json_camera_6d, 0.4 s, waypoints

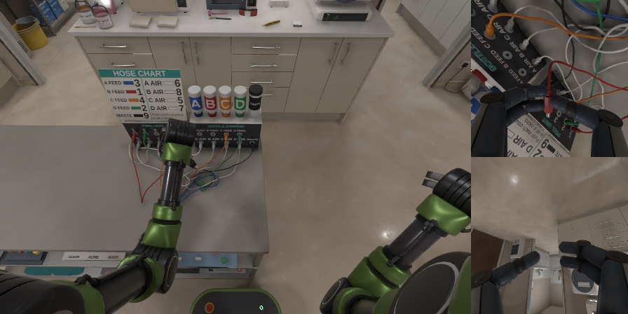R 582 72 631, 32 -8 94, -91 -30 29, 26, tips 0 -22 130, 12 21 130, -12 21 130. L -199 -31 849, 0 -9 100, -67 74 6, 4, tips 0 10 126, 12 -11 131, -12 -13 131. Base. Head 0 54. Camera 1665, 0 -58 -81
{"right": {"position": [0.582, 0.072, 0.631], "rotation": [-0.260, 0.950, 0.171, -0.910, -0.300, 0.286], "gripper": 0.026, "thumb": [0.000, -0.022, 0.130], "index": [0.012, 0.021, 0.130], "middle": [-0.012, 0.021, 0.130]}, "left": {"position": [-0.199, -0.031, 0.849], "rotation": [0.746, 0.663, 0.058, -0.666, 0.743, 0.063], "gripper": 0.004, "thumb": [0.000, 0.010, 0.126], "index": [0.012, -0.011, 0.131], "middle": [-0.012, -0.013, 0.131]}, "base": [0.000, 0.000, 0.000], "head": [-0.002, 0.950]}

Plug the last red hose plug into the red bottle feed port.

{"right": {"position": [0.582, 0.072, 0.631], "rotation": [-0.259, 0.951, 0.171, -0.910, -0.300, 0.286], "gripper": 0.027, "thumb": [0.000, -0.022, 0.130], "index": [0.012, 0.022, 0.131], "middle": [-0.012, 0.021, 0.131]}, "left": {"position": [-0.149, -0.041, 0.868], "rotation": [0.334, 0.921, -0.203, -0.943, 0.327, -0.067], "gripper": 0.000, "thumb": [0.000, -0.007, 0.115], "index": [0.012, 0.004, 0.122], "middle": [-0.012, 0.004, 0.121]}, "base": [0.000, 0.000, -0.001], "head": [0.001, 0.950]}
